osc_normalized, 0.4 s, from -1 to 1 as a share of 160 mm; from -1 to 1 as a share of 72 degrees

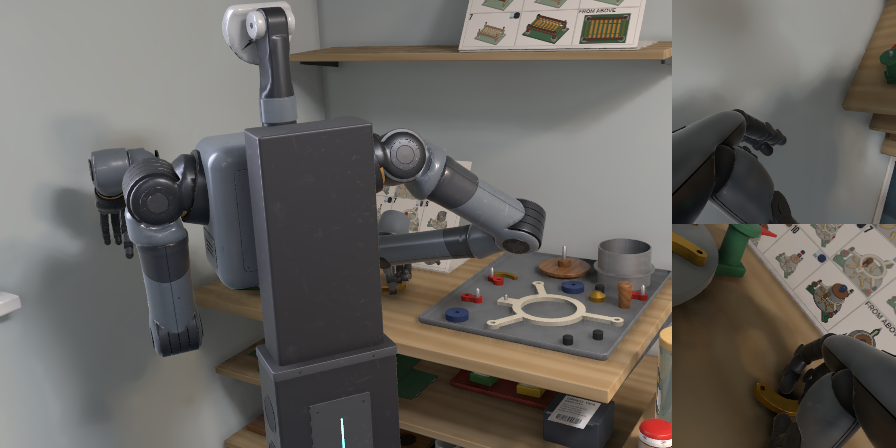R 432 -364 798, 0 1 -100, 85 -52 0, 10, tips 17 28 107, 26 64 108, 6 44 75, -13 40 67. L 433 259 1027, 0 0 -100, -100 0 0, 96, tips 17 13 122, 29 -106 123, 6 -107 125, -18 -107 121. Base. Camera -1263 365 1530, 91 -31 -29, -35 -94 -7

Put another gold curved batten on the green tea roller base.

[0.000, 0.000, 0.000, 0.000, 0.000, 0.000, 0.96, 0.000, 0.009, 0.000, -0.002, -0.028, 0.005, 0.000, 0.000, 0.000, 0.000, 0.000, 0.000, 0.000, 0.000, 0.000, 0.000, 0.000, 0.000, -1.00, 0.000, 0.000, 0.000, 0.000, 0.000, 0.000, 0.000, 0.000, 0.000, 0.000, 0.000, 0.000, 0.000, 0.000, 0.000]
